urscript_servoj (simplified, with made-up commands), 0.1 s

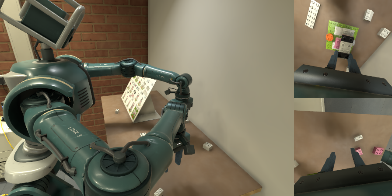R joints 91 65 -97 116 -92 85 -55, 404 -281 851, 0 0 -100, -96 -27 0, 48. L joints 94 -9 -102 43 -78 85 -23, 557 -53 871, -1 1 -100, 96 28 -1, 30. Torso joints 314. Base. Camera 191 -659 1287, 28 88 -39, 95 -30 0
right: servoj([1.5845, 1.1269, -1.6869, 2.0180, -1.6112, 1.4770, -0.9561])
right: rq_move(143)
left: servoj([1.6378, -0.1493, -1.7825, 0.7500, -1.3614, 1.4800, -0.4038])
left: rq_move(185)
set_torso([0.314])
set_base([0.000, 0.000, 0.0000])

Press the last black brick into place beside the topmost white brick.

right: servoj([1.5842, 1.1259, -1.6870, 2.0162, -1.6110, 1.4769, -0.9567])
left: servoj([1.6309, -0.1559, -1.7838, 0.7308, -1.3616, 1.4796, -0.4162])
left: rq_move(208)
set_base([0.000, 0.000, -0.0001])
